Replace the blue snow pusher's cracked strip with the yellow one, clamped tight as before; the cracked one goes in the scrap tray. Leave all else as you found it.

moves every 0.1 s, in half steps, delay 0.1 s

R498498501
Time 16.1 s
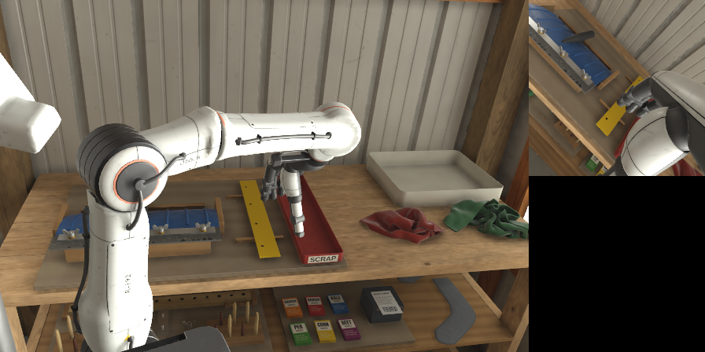C528 R515643481500600500459500591136t521485675i530648677m506649678r482650673l460647646e450573392

B500497499
B501490496
B501479491
R503502501 B501468487
R504502500 B501459483
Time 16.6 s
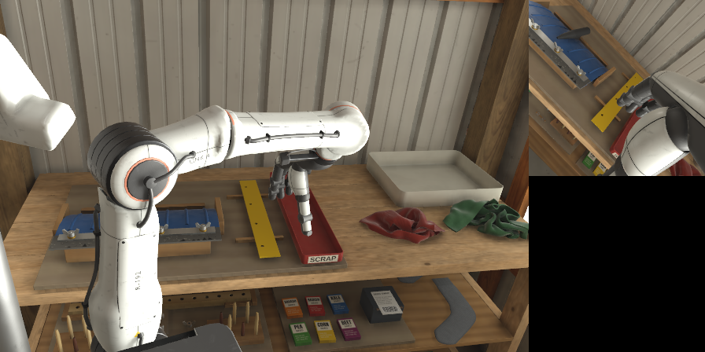C528 R522643483501600501461500592136t521485675i530648677m506649678r482650673l460647646e454573394

B502451480
B502445477
B502439475
B502436474
B502434473
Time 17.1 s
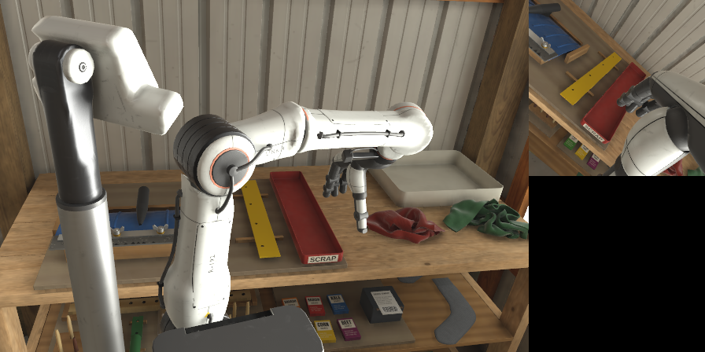C528 R563643489500600500470500595136t521485675i530648677m506649678r482650673l460647646e488573408

B502434472
B502434472
B502438474
B502442476
B502449479
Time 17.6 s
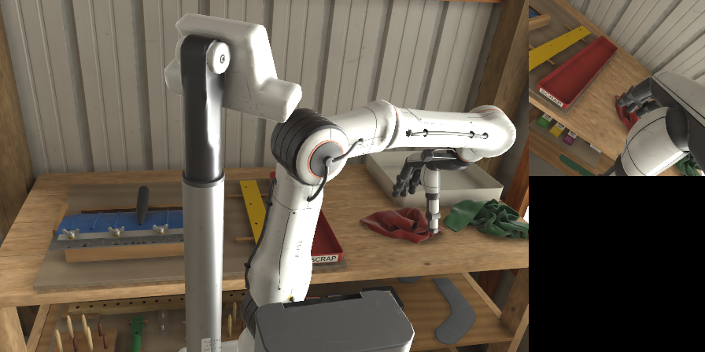C528 R606643492500600500479500598136t521485675i530648677m506649678r482650673l460647646e523573418

B502456482
B501464485
B501473489
B501484493
hold
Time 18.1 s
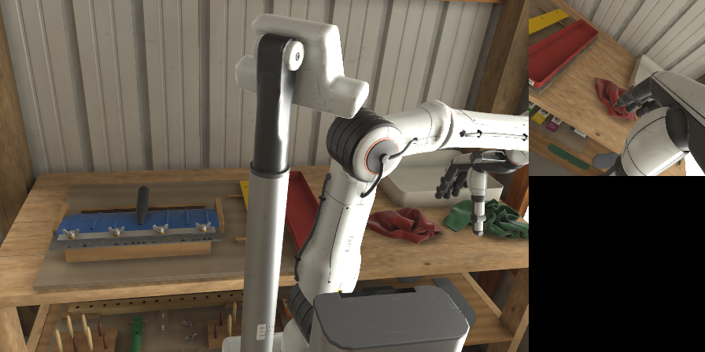C528 R627643492500600500484500599136t521484675i530648677m506649678r482650673l460647646e541573422

hold
hold
hold
hold
hold
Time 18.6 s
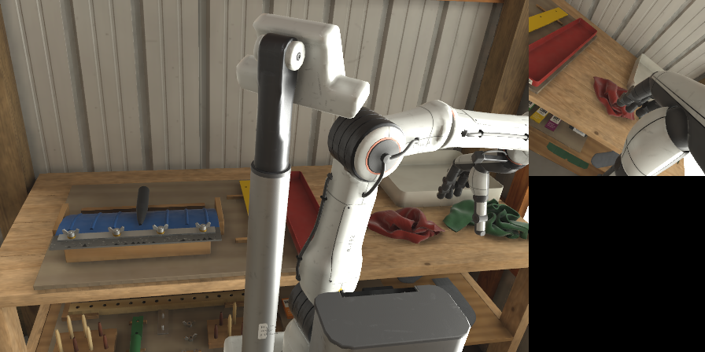C528 R627643492500600500485500599136t521484675i530648677m506649678r482650673l460647646e541573422

hold
E503499
E520493
E549483
E584470
E612460
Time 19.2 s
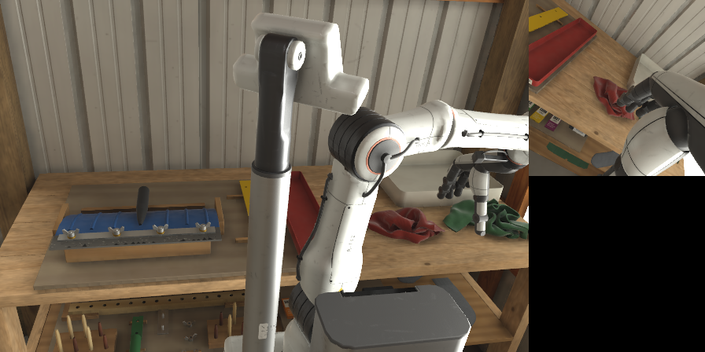C528 R627643492500600500485500599136t521484675i530648677m506649678r482650673l460647646e541573422

E629454
E630454
E615459
E585470
E549483
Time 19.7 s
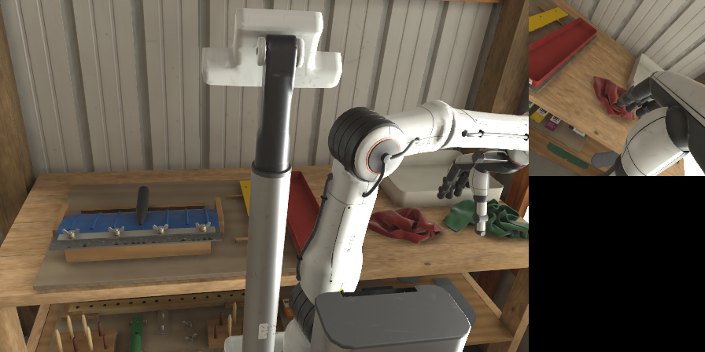C528 R627643492500600500485500599136t521484675i530648677m506649678r482650673l460647646e541573422

hold
hold
hold
hold
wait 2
R498502499
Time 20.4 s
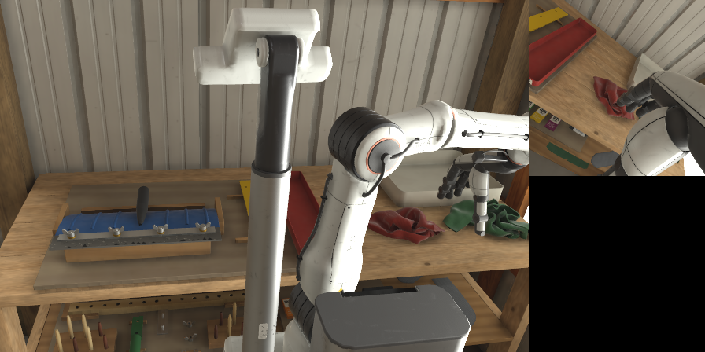C528 R627643492500600500485500599136t521484675i530648677m506649678r482650673l460647646e541573422

R498512499e500514500
R500528500e500532500
R500540500e500542500
R498542499e500542500
R498532499e500536500
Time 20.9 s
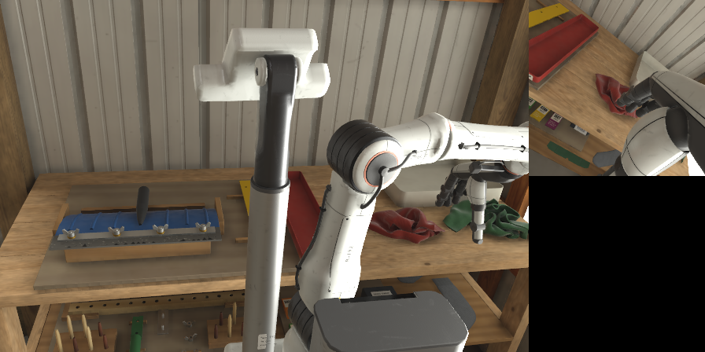C528 R627650492500600500485500599136t521484675i530648677m506649678r482650673l460647646e541579422

R498516499e500520500
hold
hold
hold
hold
hold
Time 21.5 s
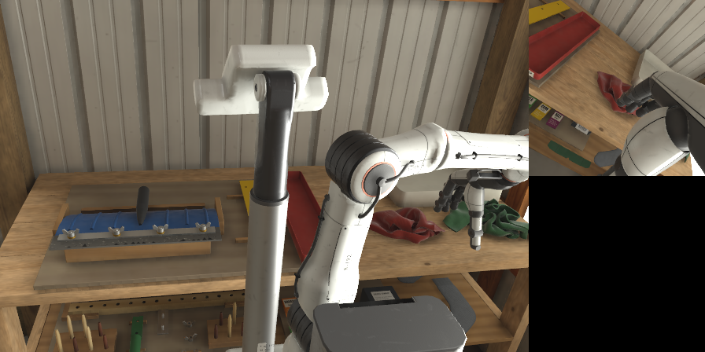C528 R627654491500600500485500599136t521484675i530648677m506649678r482650673l460647646e541583422

Ri498500500m500482499r500493501l500499500
Ri495500500m500444486r500461498l502479508
Ri493500499m502421452r502417467l507436502
Ri494500499m503438433r503419431l510413467
Rm503472446r502456431l507436435
Rl502475443
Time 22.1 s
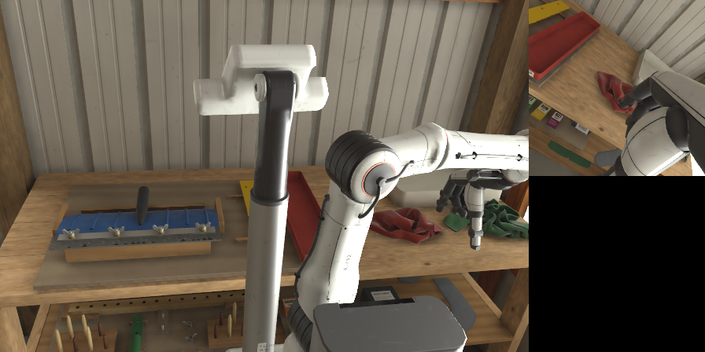C528 R627654491500600500485500599102t521484675i523648676m507568631r484566638l467579645e541583422

Rr501500486l500499471
Rr501499494
Rm500500499r500500497l501501496
Rr500500498
hold
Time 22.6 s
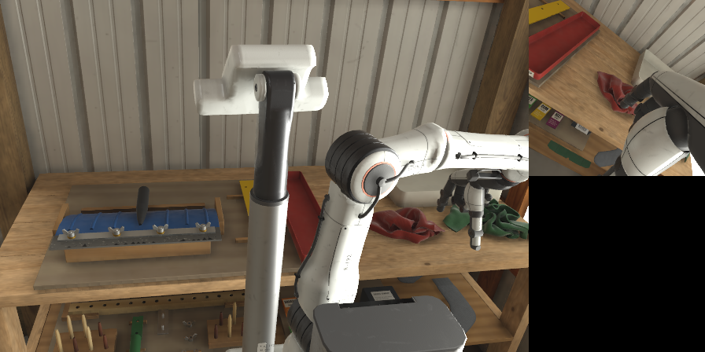C528 R627654491500600500485500599100t521484675i522648676m509562605r486557594l470555585e541583422

hold
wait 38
R463500529500498500500t500503501i500490502
R427502557502494501500t500508501i500484502
R411502569502492501500t500511501i500483501
R412502567502492501500t500511500i500487500
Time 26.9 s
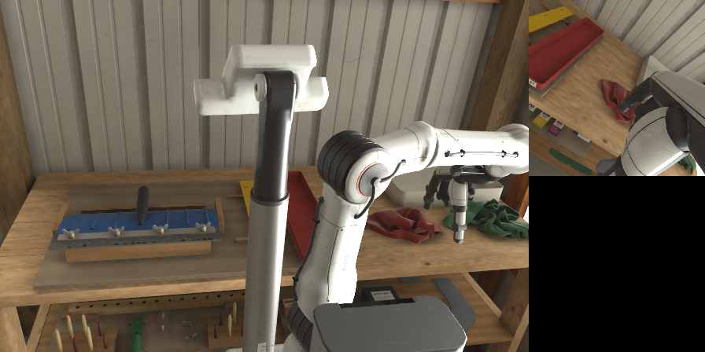C528 R617654499500600501482499598087t522490677i522635678m509562605r486557594l470555585e538583421

R412502567502492501500t500512500i500487500
R410502565504494501500t500513500i500486500
R408502558504494501500t500513500i500488500
R405504553504494501500t500512500i500494500
R402506548504494501500t500512500
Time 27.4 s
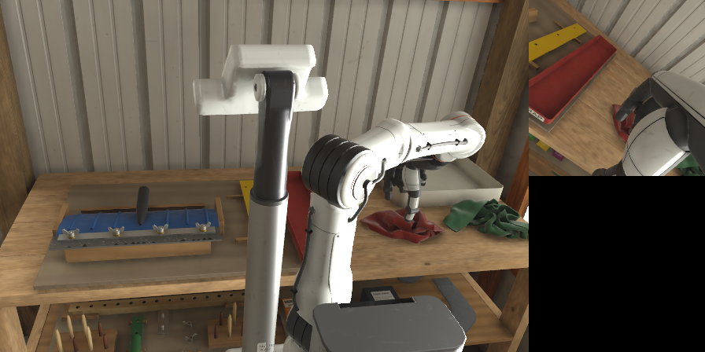C528 R593655517500600501476499597057t522510677i522614678m509562605r486557594l470555585e531583417

R398508541505494503500t500508500i500491500m500500499r500500499l501501499
R396508534505492503500t499500500i500499500m500499500r500501500
R396508526506490502500t500499500i499500500
R393510521506488502500t500501500i500505500m500500501
R393510515505488503500i500502500l500499500
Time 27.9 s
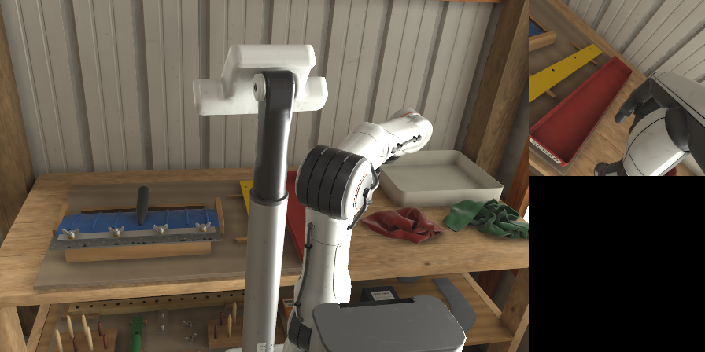C528 R565657527499600504468496595048t521517677i521612678m509561605r486558594l470556584e527584409

R394512511503488503500r500499500
R392512508505488503500
R391512504505488503500
R390512500503488503500
R390512500503490503500
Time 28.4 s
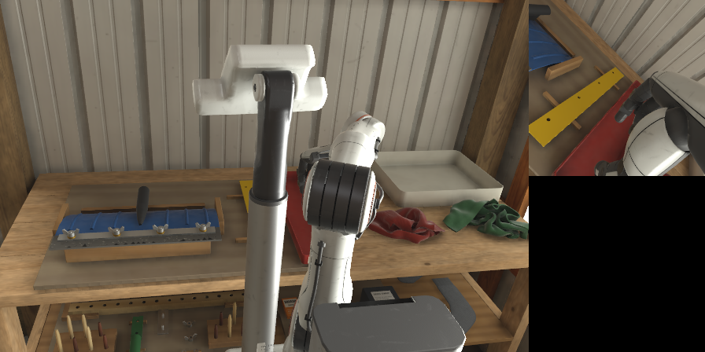C528 R536661529498600506458494591047t521519677i522613678m509562606r486557594l470555584e528586400

R392512502505490505500
R392514500505490505500
R392512500503490503500
R392512500503490503500
R392514502503488505500
